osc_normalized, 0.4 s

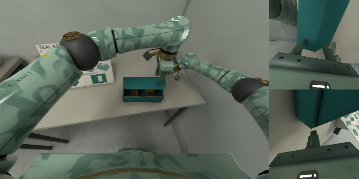R 628 -166 79, 18 71 -68, -38 69 61, 0. L 476 -125 212, 3 3 -100, 100 -1 3, 63. Base. Head 0 54. Camera 152 0 550, 58 0 -81, 0 -100 0

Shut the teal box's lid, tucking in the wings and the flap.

[-0.052, 0.078, -0.109, 0.000, 0.000, 0.000, 1.00, -0.011, -0.011, -0.138, -0.049, -0.040, -0.007, 0.09, 0.000, 0.000, 0.000, 0.000, 0.000]
